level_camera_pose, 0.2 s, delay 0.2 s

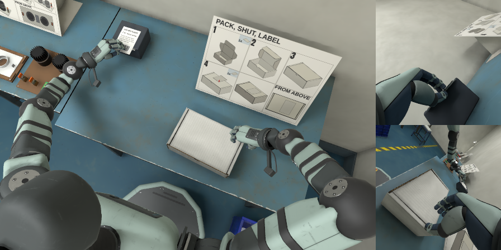R 170 845 203, 0 100 1, -87 -1 50, 35, tips 13 15 104, 17 63 105, 3 63 105, -10 64 103. L -268 898 599, 66 58 48, -46 82 -35, 3, tips 13 -32 104, 20 -47 105, 6 -47 105, -8 -34 55. Base. Camera 1777, -1 95 30, 100 1 0
R543711301500600501413499550035t500500500i500500500m500500500r500500500 L433725400566558548454582465003t500500500i500500500m500500500r500500500 B500500500

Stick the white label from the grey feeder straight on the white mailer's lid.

L432720397571549550467586462000t501493498i499504499m499506498r500500497
